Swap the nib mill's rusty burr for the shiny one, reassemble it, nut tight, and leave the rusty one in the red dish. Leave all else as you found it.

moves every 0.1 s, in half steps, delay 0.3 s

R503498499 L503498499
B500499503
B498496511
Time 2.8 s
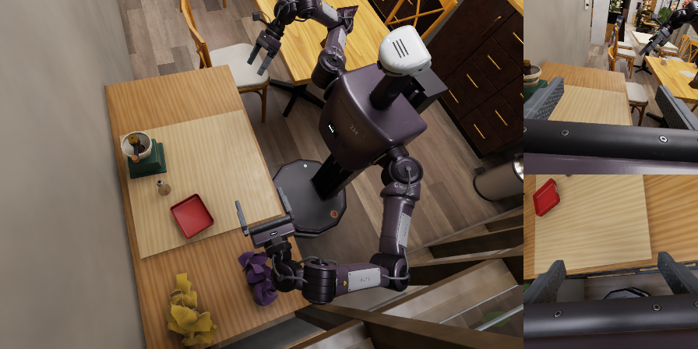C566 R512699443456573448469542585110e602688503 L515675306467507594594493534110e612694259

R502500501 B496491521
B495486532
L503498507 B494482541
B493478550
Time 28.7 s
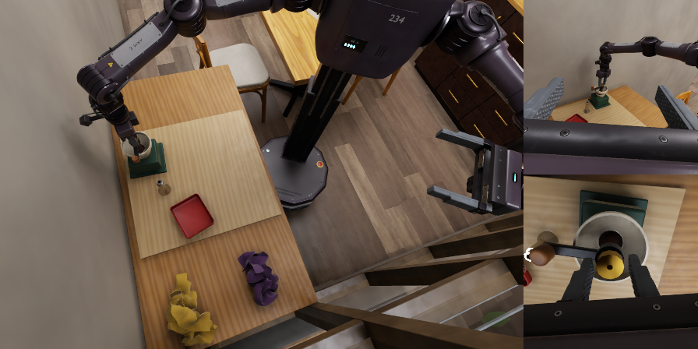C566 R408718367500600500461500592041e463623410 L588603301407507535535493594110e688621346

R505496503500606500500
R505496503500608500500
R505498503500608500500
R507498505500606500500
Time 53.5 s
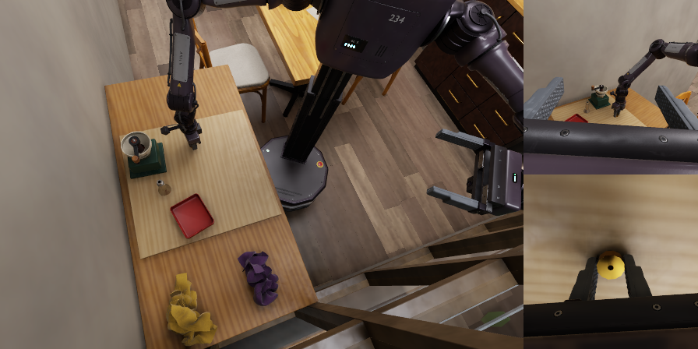C566 R452760388500600500454500589030e461626429 L588603301407507535535493594110e688621345

hold
hold
hold
hold
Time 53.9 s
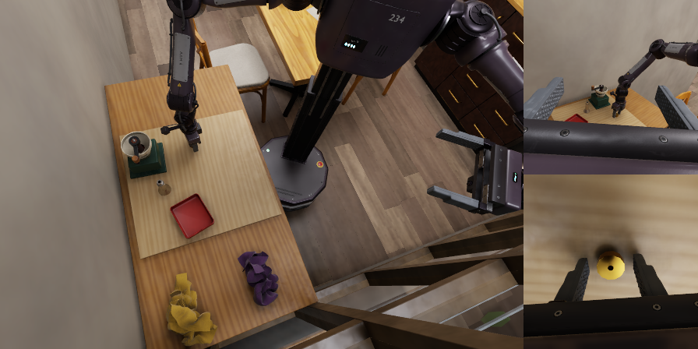C566 R452760388500600500454500589052e461627429 L589603301407507535535493594110e688621345

hold
hold
R500500500
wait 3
R501470503498494503508
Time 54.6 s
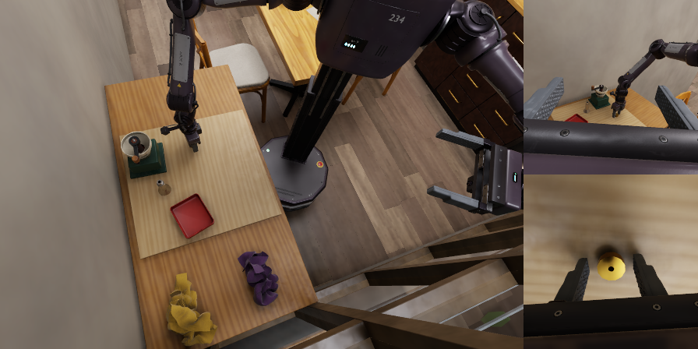C566 R452760388500600500454500589052e461627429 L588603301407507535535493594110e688621345

R496444502497486505500
R488436499494476508500
R481436496495468511500
R476436493492464512500
R475438490490464510500
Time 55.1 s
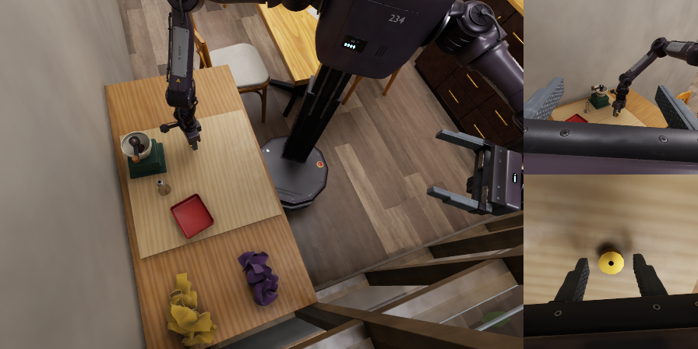C566 R451754388498600498449500586052e460623433 L588603301407507535535493594110e688621345

R474438492490466510500
R474436492489466509500
R473438493490464508500
R470440491490464508500
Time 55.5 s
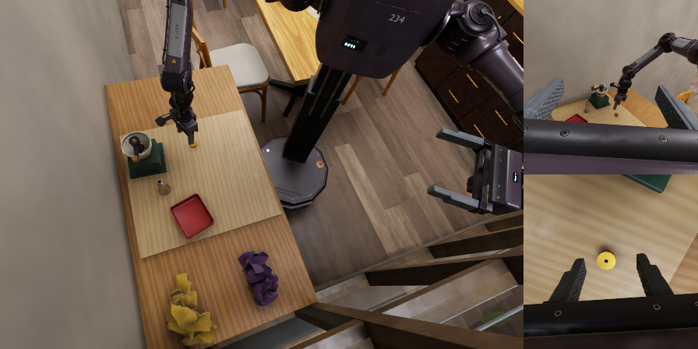C566 R446740387491599491429500570060e460616443 L589603301407507535535493594110e688621345

R466444489488466506500
R460450487487466505500
R450462485487464505500e502502511
R444474483487464505500
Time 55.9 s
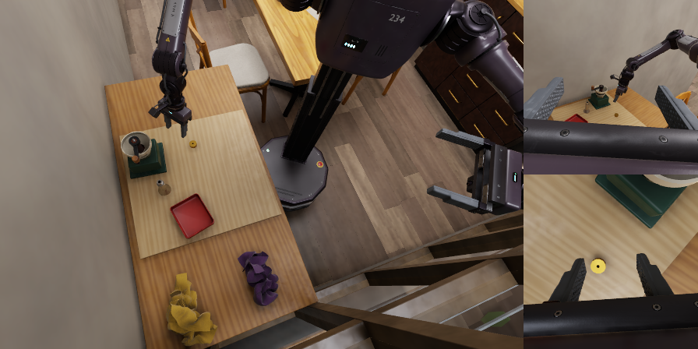C566 R440727384489597481413500548060e462610453 L588603301407507535535493594110e688621345

R441482483488466504500
R443484485487466501500
R444478483486464503500
R447472485486464503500
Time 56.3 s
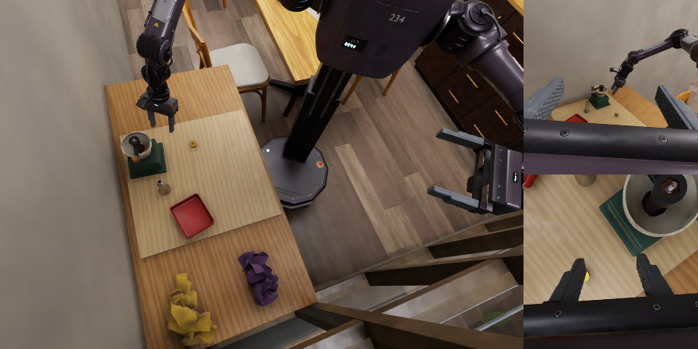C566 R429719381492594468403500523060e464609457 L589603301407507535535493594110e688621345

R451468486486466500500
R453466487487466498500
R461470490490472500500
R474476492493480500500
